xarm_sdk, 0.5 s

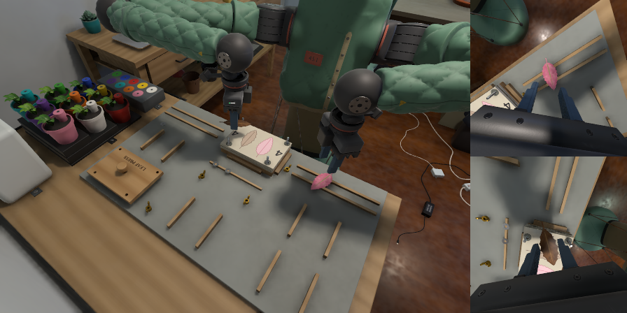R 540 -189 102, 0 0 -100, -96 -28 0, 35. L 592 93 103, 0 0 -100, 84 55 0, 41. Camera 1068 40 598, -60 -26 -75, -40 92 0
right.set_servo_cartesian([539.6, -189.4, 102.4, 180.0, 0.1, -74.0])
right.set_gripper_position(273)
left.set_servo_cartesian([592.1, 92.8, 102.5, -179.9, -0.2, 123.3])
left.set_gripper_position(314)

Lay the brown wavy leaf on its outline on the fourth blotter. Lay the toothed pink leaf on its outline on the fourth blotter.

right.set_servo_cartesian([546.0, -153.6, 99.2, 179.9, -0.1, -25.5])
right.set_gripper_position(260)
left.set_servo_cartesian([591.9, 97.1, 92.9, -180.3, -0.1, 140.6])
left.set_gripper_position(338)
